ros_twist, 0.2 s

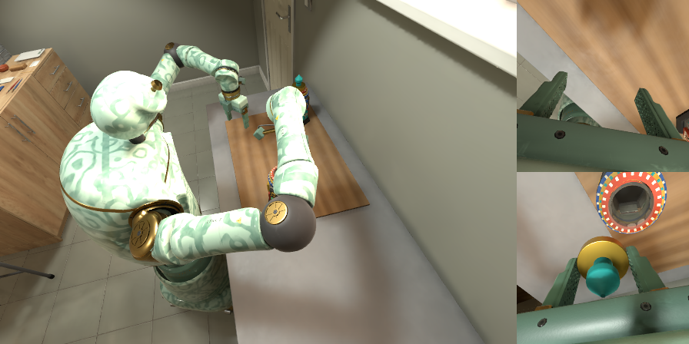R 484 -169 241, 3 -20 -98, 46 87 -17, 58. L 429 225 168, 0 -1 -100, 47 -88 1, 86. Base. Camera 274 -545 787, 16 61 -78, 92 -38 -11

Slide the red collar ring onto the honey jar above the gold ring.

right_twist: {linear: {x: -0.044, y: 0.195, z: 0.021}, angular: {x: -0.22, y: 0.29, z: 1.35}}
right_gripper: {position: 0.048}
left_twist: {linear: {x: -0.026, y: 0.224, z: -0.051}, angular: {x: 0.00, y: 0.00, z: 0.00}}
left_gripper: {position: 0.086}
cmd_vel: {linear: {x: 0.000, y: 0.000}, angular: {z: 0.00}}
